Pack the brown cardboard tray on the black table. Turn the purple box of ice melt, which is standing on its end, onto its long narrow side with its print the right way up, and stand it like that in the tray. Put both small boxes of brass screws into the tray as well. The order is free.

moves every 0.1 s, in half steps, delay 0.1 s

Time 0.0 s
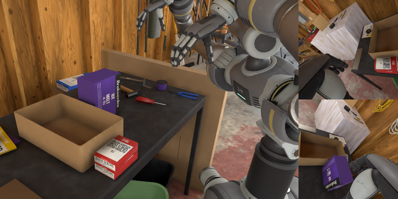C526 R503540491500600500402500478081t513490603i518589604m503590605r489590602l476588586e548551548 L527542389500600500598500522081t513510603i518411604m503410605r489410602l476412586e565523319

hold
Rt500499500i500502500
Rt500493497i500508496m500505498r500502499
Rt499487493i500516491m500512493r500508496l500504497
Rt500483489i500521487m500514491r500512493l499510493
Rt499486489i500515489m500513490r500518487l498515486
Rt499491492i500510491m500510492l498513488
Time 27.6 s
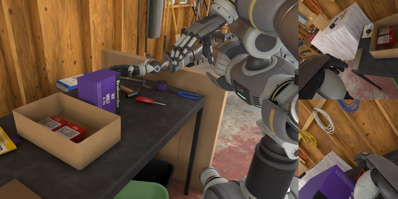C526 R466599518443514419418499557081t513472592i518607592m503608593r489608590l475603572e582572557 L527541389500600500598500522081t513510603i518411604m503410605r489410602l476412586e565523319

Re488472500
Re490474500
Re490474500
Re492476499
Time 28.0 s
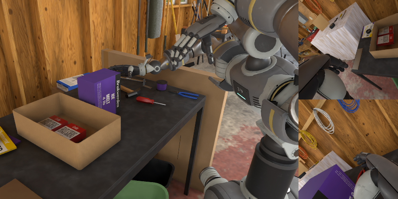C526 R466599518444514419418499557081t513472592i518607592m503608593r489608590l475603572e580566557 L527541389500600500598500522081t513510603i518411604m503410605r489410602l476412586e565523319

Re488478498
Re489478498
Re489478498
Re489478498
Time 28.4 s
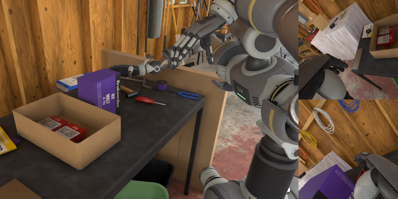C526 R466600517444514419418499557081t513472592i518607592m503608593r489608590l475603572e577561556 L527542389500600500598500522081t513510603i518411604m503410605r489410602l476412586e564523319

R500500498e485478496
R492506489e481490497
R482512477500498500500e475508498
R477512471
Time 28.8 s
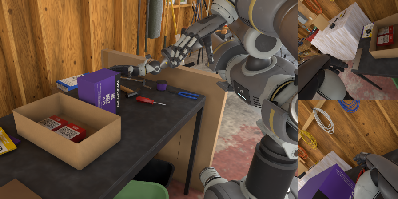C526 R465600516444515419418499557081t513472592i518607592m503608593r489608590l475603572e574558556 L527542389500600500598500522081t513510603i518411604m503410605r489410602l476412586e564523319

R481510471
R485506472
R490504473
R490502473
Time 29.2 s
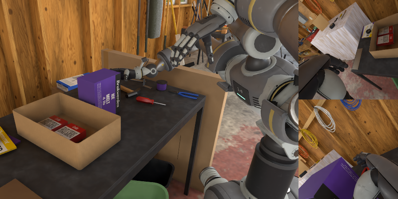C526 R461602510444514418417499556081t513472592i518607592m503608593r489608590l475603572e569561556 L527541389500600500598500522081t513510603i518411604m503410605r489410602l476412586e564523319

R490502477
R493502485
hold
hold
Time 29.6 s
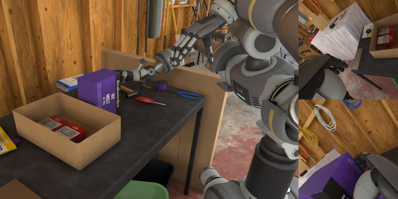C526 R459603506444514418417499556081t513472592i518607592m503608593r489608590l475603572e566563555 L527542389500600500598500522081t513510603i518411604m503410605r489410602l476412586e564523319

Rt500501501m500498501r500498501l501498502
Rt500505504i500497503m500495504r500494504l502496505
Rm500495504
Ri500496504m500495504r500495504l501496504
Ri500495504m500495504r500496503l500495505
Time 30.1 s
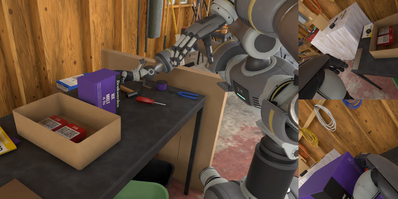C526 R459603505444514418417499556081t513476595i518605594m503604597r489603594l476599577e566563555 L527542389500600500598500522081t513510603i518411604m503410605r489410602l476412586e564523319

Ri500499501m500495504r500496503l500495504
Rt500502501m500494504r500495503l500495504
Rt500503502m500494504r500495503l500496503
R502500498t500504502m500498500r501500500l500496503
Rt500504502m500499499r500501499l500495503
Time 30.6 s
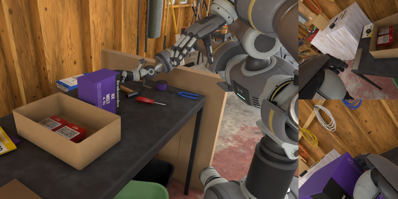C526 R459603506444514418417499556081t513478597i518604595m503599601r489599597l477593582e566563555 L527542389500600500598500522081t513510603i518411604m503411605r489410602l476412586e564523319

Rt500504502l500495503
Rt500503502
Ri500499500
Rt500502501
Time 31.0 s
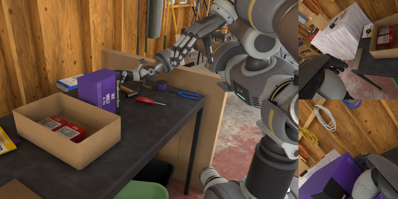C526 R459603506444514418417499556081t513483599i518604595m503600600r489600596l477587586e566563555 L527542389500600500598500522081t513510603i518411604m503411605r489410602l476412586e564523319

Rt500502501
Rt500503501
Rt500501501
Rt500510503i500494503m500495501r500498501l500507496
Rt501525504i500487505m500490502r500496502
Rt502539503i499481507m500486503r500495502
Rm500486503r500494503
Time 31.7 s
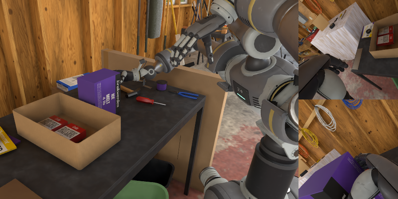C526 R459603506444514418417499556081t513488602i518601596m503599600r489600596l477591583e566563555 L527542389500600500598500522081t513510603i518411604m503410605r489410602l476412586e564523319

Rt501531502m500485503r500493503
Ri500484506
Rr501493503
hold
R500500500
R512500512
R525500526
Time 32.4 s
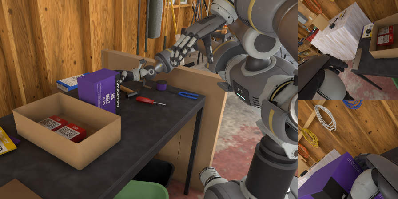C526 R459603506444514418417499556081t513492602i518599597m503598600r490599597l477593582e566563555 L527542389500600500598500522081t513510603i518411604m503411605r489410602l476412586e564523319

R540498544
R548498557
R551500563t499532501i500486505r500493502
R550500561
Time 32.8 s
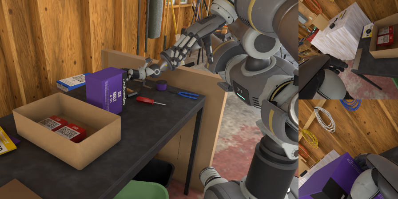C526 R467603514444514418417499556081t513491602i518598597m503597601r490598597l477593582e572558556 L527542389500600500598500522081t513510603i518411604m503410605r489410602l476412586e564523319

R548498557500502498500
R540498548
R525496530502502498500
R508490511506502497500
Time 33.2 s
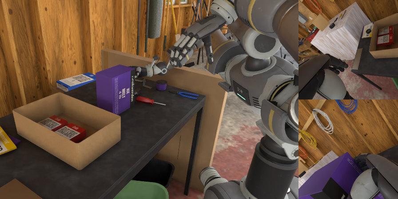C526 R476603524444515419418499557081t513492603i518598597m503598601r489598597l477593582e580551555 L527542389500600500598500522081t513510603i518411604m503410605r489410602l476412586e564523319

R498486498507500495500
R495482493507500495500
R492478489509500494500
R492476487513500494500t503531501m501485502r501494502e514496500
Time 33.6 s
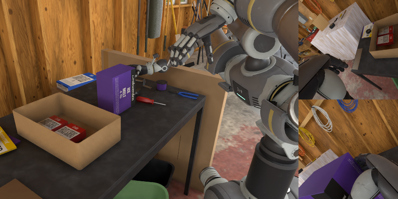C526 R476601524444519419418500557081t511492602i517599597m502598601r489598597l477593582e581549555 L527542389500600500598500522081t513510603i518411604m503410605r489410602l476412586e564523319

R490472485517502491500
R492468485518502489500
R503466504518500489500
R516472524517500491500 L500502500
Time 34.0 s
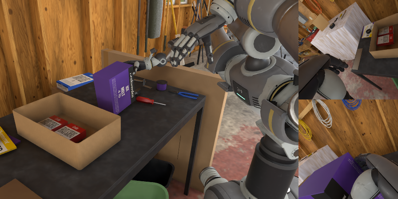C526 R473596520446533422418499557081t511492602i516599597m502598601r488598597l477593582e583548554 L527542389500600500598500522081t513510603i518411604m503411605r489410602l476412586e564523319

R525476541513502494500 L487508510502502500500
R530482546509502494500 L469518521504506501500
R528486546509500494500 L452526530506510501500
R524486539511498494500 L445530535508510501500
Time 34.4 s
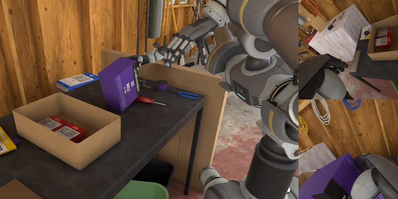C526 R479593528448542426418499557081t511492603i516599597m502598601r488598597l477593582e588540552 L522544392500600502598500519081t513510603i518411604m503410605r489410602l476412586e562524320

R510480513515500492500 L443532538508510501500
R491476481522500488500 L443532538508510501500
R475476455528500483500t503530502i501487505m501484503 L443532538508510501500
R467476445531500481500 L443532536508512501500e468518517
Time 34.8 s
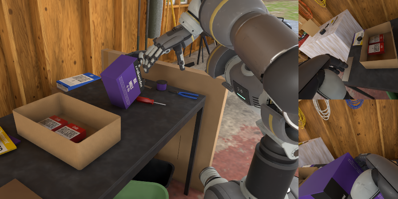C526 R479590529452555432417498556081t512492603i516599597m502598601r489598597l477593582e588530548 L509551401501600508599499511081t513510603i518411604m503410605r489410602l476412586e553528324

R464480439533500480500 L443532538509512503500e467522520
R463486437533500480500 L441532538509510503500e463528522
R463494435533498480500 L441534538508510501500e463528524
R465498435533496480500e425512498 L443532538508510501500
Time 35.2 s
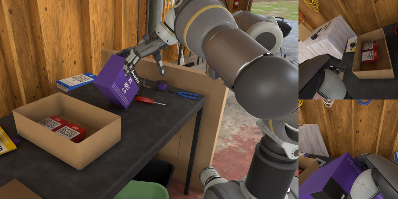C526 R472587518460574445417497556081t514491603i517599597m503597601r489598597l477593582e580530548 L498557409501599513600499504081t513510603i518411604m503410605r489410602l476412586e545533329

R467504432531492481500t498531501i501487505e418516493 L441532538508510501500
R469508436531490481500e414504482 L441532538509510503500
R474514437531488481500e415480465 L443530538511512502500
R480520436532486483500t496530501i501487505e418456446 L443528538508512501500
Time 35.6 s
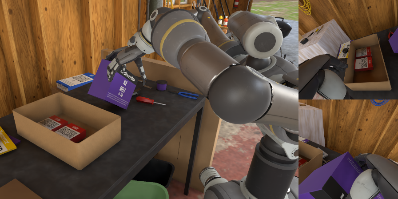C526 R463588503476591466414496550081t515492603i517599597m503598601r489598597l477593582e563532546 L484566418502598520600499494081t513510603i518411604m503410605r489410602l476412586e537540335

R485526435532484485500 L441530538508510501500
R490530439530484485500t494530501 L441532538509510503500
R495536444530484485500 L443532538509510503500
R498538452528486487500e441480439 L442530540509510503500
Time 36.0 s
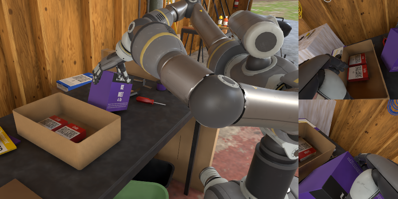C526 R459592489490599487408496538081t516492603i518599597m504598601r490598597l477593582e546521533 L471573427504597526599500486081t513510603i518411604m503410605r489410602l476412586e531547343

R500532460525488490500t493530501r499493503e451500457 L442530542508510501500
R499522466521490495500e458508468 L444530542508510501500
R497516470520494497500e461510470 L443530538509510503500
R496514472518496497500e463512474 L445528535509510503500
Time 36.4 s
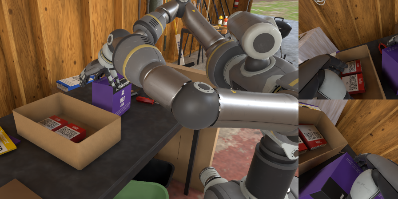C526 R459600480498600504405497531081t514491603i518599597m503597601r489598597l477593582e534520522 L458580436506595531598501478081t513510603i518411604m503410605r489410602l476412586e525554352

R496512476514496498500e470510475 L453526532506508501500
R495506481512496498500e476508478 L464522526504506501500
R498498488 L482510513504504501500
L494504503
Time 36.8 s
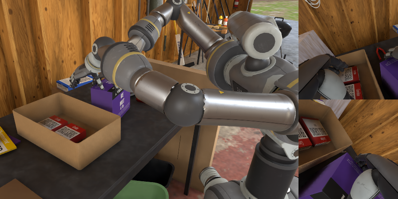C526 R458603477501599515404497529081t512491602i517598597m502597601r489598598l477593582e527522517 L448585443507594535596503472081t513510603i518411604m503410605r489410602l476412586e521559363

L500500498
Rt496530501i502488504m502484502r501493503
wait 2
Rr501492503
L502498498
